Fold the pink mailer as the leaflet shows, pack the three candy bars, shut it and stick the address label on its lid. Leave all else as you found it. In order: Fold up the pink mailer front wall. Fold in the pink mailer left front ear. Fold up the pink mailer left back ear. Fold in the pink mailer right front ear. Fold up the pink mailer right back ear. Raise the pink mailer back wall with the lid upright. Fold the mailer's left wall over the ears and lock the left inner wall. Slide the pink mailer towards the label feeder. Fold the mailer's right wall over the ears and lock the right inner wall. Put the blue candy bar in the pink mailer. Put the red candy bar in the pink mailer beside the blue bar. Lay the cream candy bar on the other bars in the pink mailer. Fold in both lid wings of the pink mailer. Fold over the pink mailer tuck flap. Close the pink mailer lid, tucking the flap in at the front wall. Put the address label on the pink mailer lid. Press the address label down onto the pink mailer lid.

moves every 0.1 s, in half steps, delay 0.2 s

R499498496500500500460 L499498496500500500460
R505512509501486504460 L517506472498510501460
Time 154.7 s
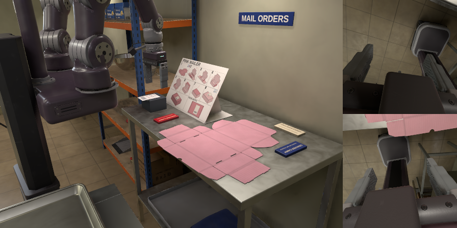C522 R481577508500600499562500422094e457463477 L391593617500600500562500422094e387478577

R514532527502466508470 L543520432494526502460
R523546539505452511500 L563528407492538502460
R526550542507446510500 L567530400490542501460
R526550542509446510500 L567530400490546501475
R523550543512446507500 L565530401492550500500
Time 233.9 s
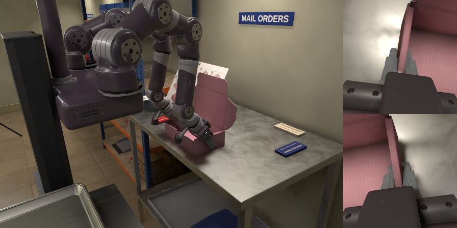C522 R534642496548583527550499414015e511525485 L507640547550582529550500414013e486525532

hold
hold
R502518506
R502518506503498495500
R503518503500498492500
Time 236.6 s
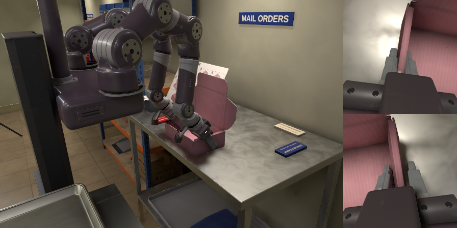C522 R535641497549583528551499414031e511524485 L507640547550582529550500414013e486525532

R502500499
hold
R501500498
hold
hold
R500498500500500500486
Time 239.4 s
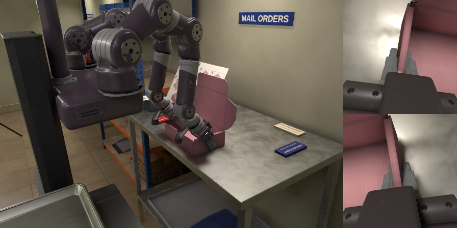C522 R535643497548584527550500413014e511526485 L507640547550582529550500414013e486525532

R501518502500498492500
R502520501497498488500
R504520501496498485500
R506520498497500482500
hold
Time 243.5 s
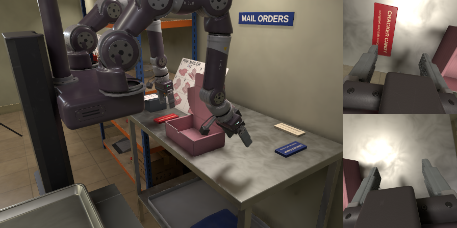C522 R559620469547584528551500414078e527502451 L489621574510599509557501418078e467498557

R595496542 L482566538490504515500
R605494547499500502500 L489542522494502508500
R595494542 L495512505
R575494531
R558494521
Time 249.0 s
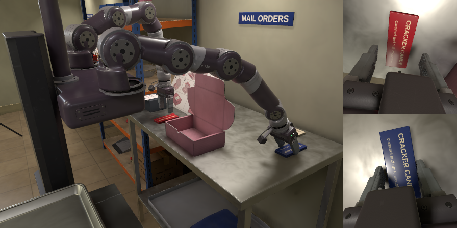C522 R612644491545586526551500414057e537548458 L486632583500600501555500416078e467510564

R497498497
R495498497500500500497
hold
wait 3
R488476495
R481454491502498499500
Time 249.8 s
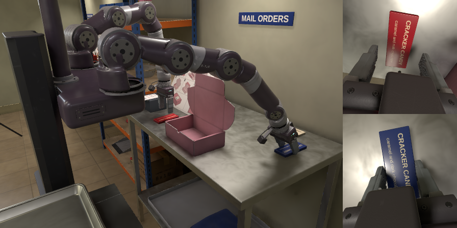C522 R612644491545586526551500414055e537548458 L486632583500600501555500416078e467510564

R478440488 L498498501
R470444483
R461448478499502498500
R449456473
R431466470498500501500
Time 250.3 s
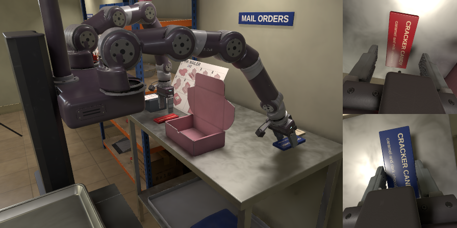C522 R607633488545585527551500414055e538529457 L487632583500600501555500416078e467510564

R419474469
R409480465
R402482461
R397484460
R397484460
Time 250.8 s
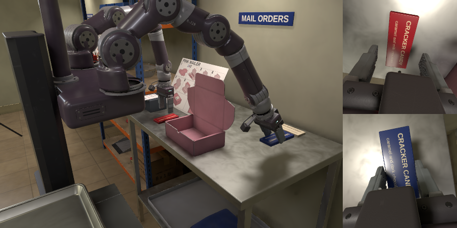C522 R588626480545585526551499414055e519521450 L486632583500600501555500416078e467510564

R407486466
R423488472
R435490475
R427494471501500502500
R420486473
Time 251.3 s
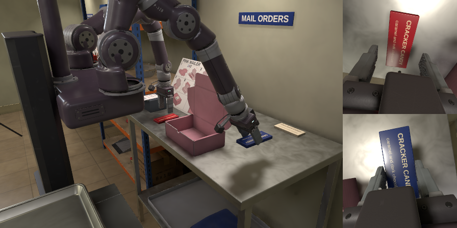C522 R565622471545585526551500414055e504512444 L486632583500600501555500416078e467510564

R412486483
R414488505
R424492534
R437496564
R444498582
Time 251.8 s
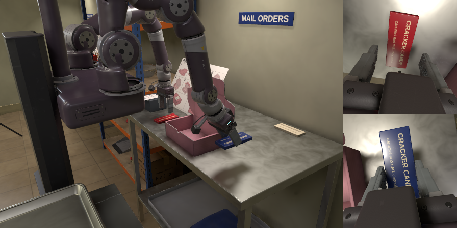C522 R544619468545585527551500414055e499503447 L486632583500600501555500416078e467510564

R445500592
R446500594
R448500596
R450504595502498499500
R453514598
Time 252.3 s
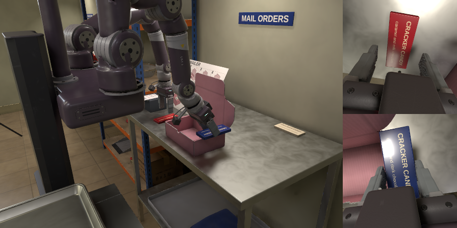C522 R530620490545585526551499414055e490503464 L486632583500600501555500416078e467510564

R462518586
R478510548
R492500515
hold
hold
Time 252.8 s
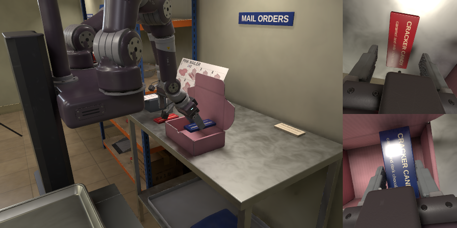C522 R522623509545585526551499414055e486507476 L486632584500600500555500416078e467510564

hold
hold
R502498501
R504496499
R501496498
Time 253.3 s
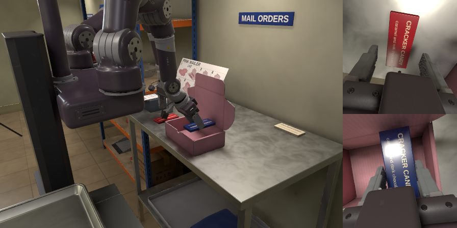C522 R522623509545585527551500414055e486507476 L486632583500600501555500416078e467510564

L499498496
hold
hold
R502520499
R504554501
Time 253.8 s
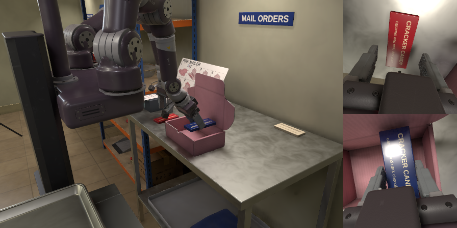C522 R522622509545585527551500414055e486507476 L486632583500600501555500416078e467510564

R506576500
R506578500
R504562499
R499542498
R498522499
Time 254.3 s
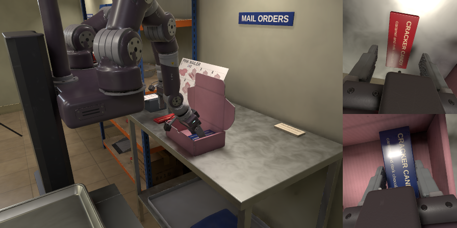C522 R524640510545585526551499414055e489523479 L487632583500600501555500416078e467510564

R497508497500500500514
R499500498
hold
hold
hold
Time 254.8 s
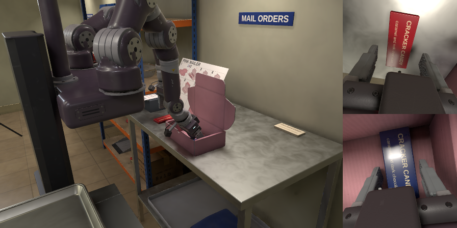C522 R524643510545585526551499414069e489526480 L486632583500600501555500416078e467510564

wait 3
R497498497
hold
hold
R499492496 L499502498
R496454495 L497520497500498500500
R494412493500500500497 L495540495500496500500
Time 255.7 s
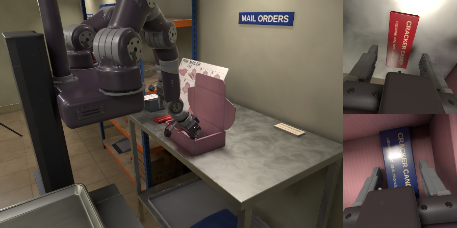C522 R523642510545585526551499414069e489526480 L486632583500600501555500416078e467511564

R492392494 L495544495500496500500
R493396490498496501497 L497538497
R496422478493486504500 L499530498
R499446467488474508497e505446451 L499524498
R499460461486468508500 L499514498
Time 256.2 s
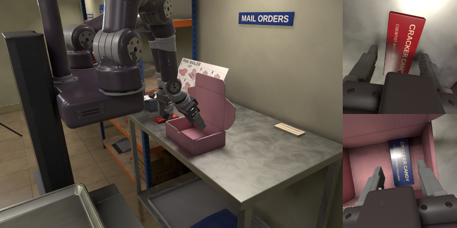C522 R522619507543586527555499417062e487503473 L486643583500600500557500418078e468520566

R501464458486466508497 L499502498502498499497
R498464457485464506500
R499464459485464504497 L499498498500500500500
R499466459485464504500 L499498498500502500497
R499468461484466502497
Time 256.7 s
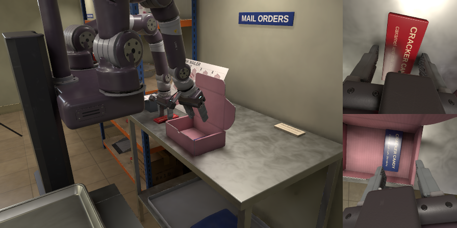C522 R522609498529592527579494438053e487492460 L486645583500600500557500418075e468522566

R500470463482466501500 L498498499500500500497
R499470467481466499497
R501472466481466499500 L500498500500500500497
R501472466481466499497
R500472465482466501500 L499498498500500500497
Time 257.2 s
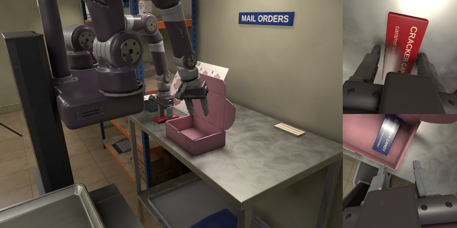C522 R521601489520596520594487467047e487484455 L486645583500600500557500418066e468522566

R498472465484466502497
R498470465484464502500 L497498497500500500497
R498470465484464502500 L499498498
R499470467487466504500 L499498498500500500497
R499470467487464504500
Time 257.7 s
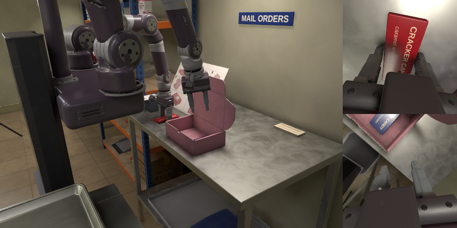C522 R521594481513598512599486501041e486478450 L486645583500600500557500418060e468522566

R501470466487464506500 L498498499500500500497
R498470465487464506500
R498470465490464507500 L499498498501500498497
R498468465490464507500
R498468465490464509500 L499498498500500500500
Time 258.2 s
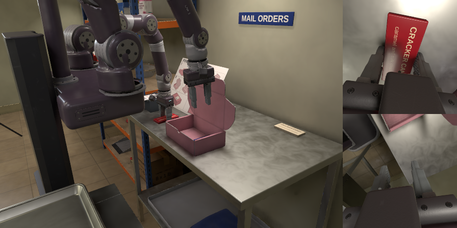C522 R522586472506600505594493535041e484473446 L486645583500600500557500418055e468522566

R499470467492468508500
R498482480495480505500
hold
hold
hold
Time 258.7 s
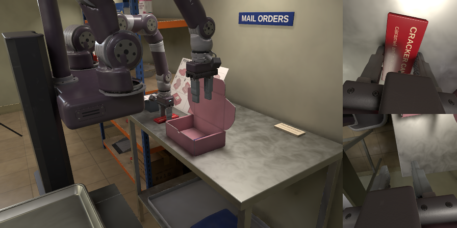C522 R521580466499600500584501555041e483470443 L486645583500600500557500418054e468522566

hold
hold
R499498496 L498496499
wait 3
Re493512496 L499452498
L500410494
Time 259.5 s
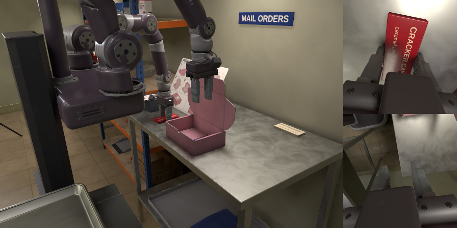C522 R521580466499600500584501555041e483470443 L486645583500600500557500418054e468522566

L503396474500502500500
L507408450
L512432426500504500500
L518456408
L528474399498504501500
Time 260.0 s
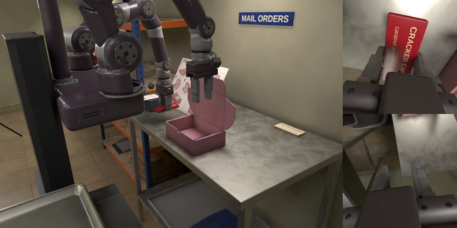C522 R521580466500600500584501555041e482471442 L487624576501600501556500417054e468501557

L536482398498504501500
L545490402498504501500
L553494406498504501500
L557500407498504501500
L560504410
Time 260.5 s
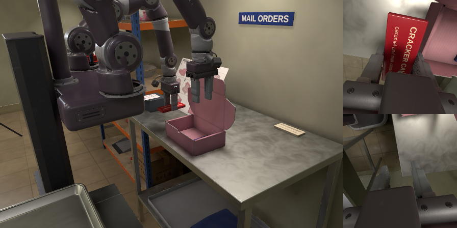C522 R522580466499600500584501555041e482471442 L497619551500600501553500415054e476496539

L563516414499502498500
L559524423
L538518452
L514506482498502499500
hold
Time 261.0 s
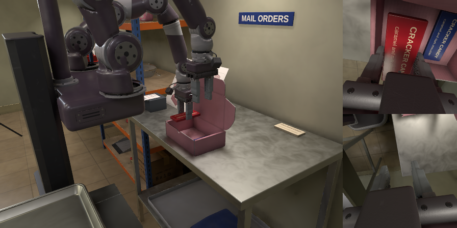C522 R522580466499600500584501555041e482471442 L513623529500600501551501414054e484503523

hold
R496498501
hold
L501518502
L504550505
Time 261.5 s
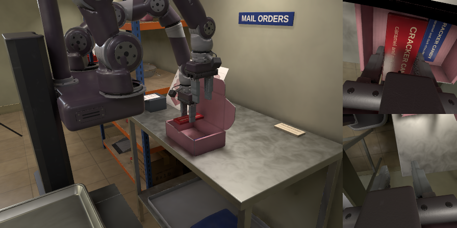C522 R521580466499600500584501555041e482471442 L514623528501600500551499414054e484503523

L505574509
L505578509502502499500
L502566506
L499546502
L498524501
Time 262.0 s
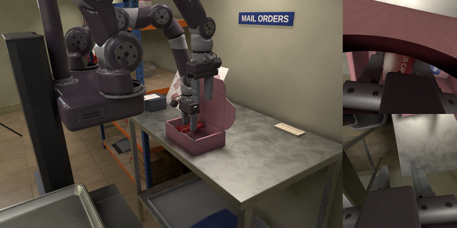C522 R522580466499600500584501555041e482471442 L515639530500600500550500413054e488519525

L498508499
L498500499500500500514
L498498501
hold
hold
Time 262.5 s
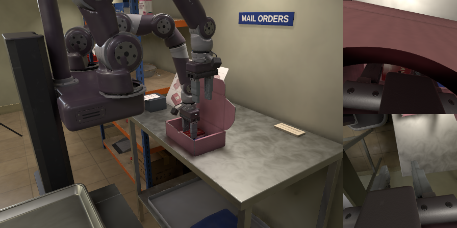C522 R522580466499600500584501555041e482471442 L515644530500600500550500413068e489522525

hold
hold
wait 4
L494458500
L491416496
L488396495
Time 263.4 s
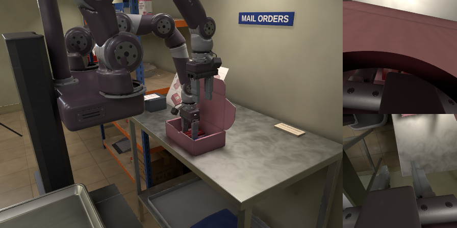C522 R522581466499600500584501555041e482471442 L515641530500600500550500413068e488519525

L487398497500502500500
L482404516500512500500
L476408534498524501500
L473412545498530501500
L472414549501532502500
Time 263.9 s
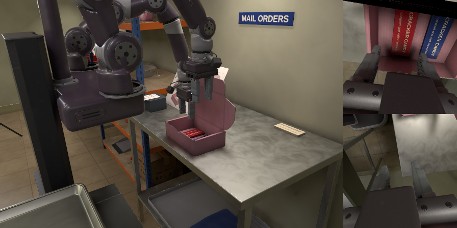C522 R522580466499600500584501555041e482471443 L511615533502600500542500409068e480495526

L472416549501534502500e445444518
L474416549501534502523e441448519
L477414550500526500500e445450518
L488410553500518500500
L504416543501514502500
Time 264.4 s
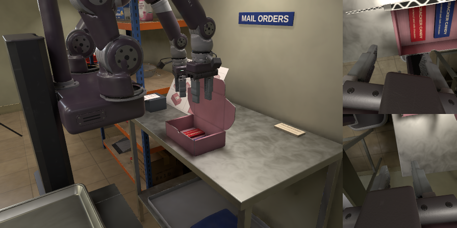C522 R521580466499600500584501555041e481472442 L505593546502600500515499401091e465479531

L518418528501516502500
L532418510500524500500
L539424497500530500500
L525450493500520500500
hold
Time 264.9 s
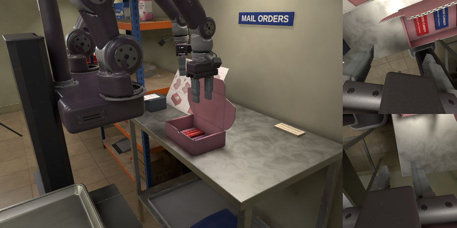C522 R522580466499600500584501555041e481472442 L511571552502600499496499400091e459472531

hold
hold
hold
hold
L498498501
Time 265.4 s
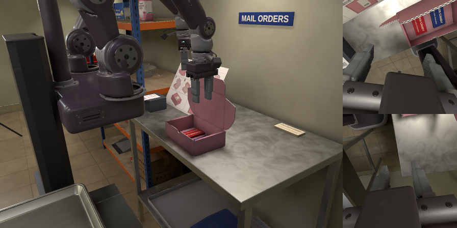C522 R522580466499600500584501555041e481472442 L512569552502600499493499400091e459472530

B500500499
L496498501 B500500498
L495498504 B499501496
L493498504500498500500 B499501496
L493498504 B499501495
L491498507500498500500 B500501494
L493498506500496500500 B499501493
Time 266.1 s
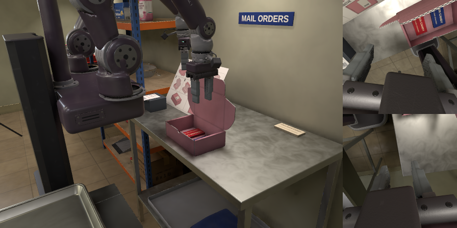C522 R521580465499600500584501554041e480472441 L512569552502600499493499400091e459472531

L492500508 B499501492
L490500509502496499500 B499502492
L490498509 B499502491
L488498510500496500500 B498502490
L486498510500496500500 B498502489
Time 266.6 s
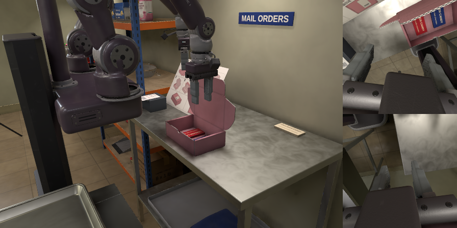C522 R521580463499600500586501551041e479472440 L512569552502600500493500400091e459471531

L487498512500494500500 B498502488
L487498514500494500500 B499502487
L487498514500494500500 B498502486
L487498514500494500500 B498503485
L485498515500494500500 B498503485
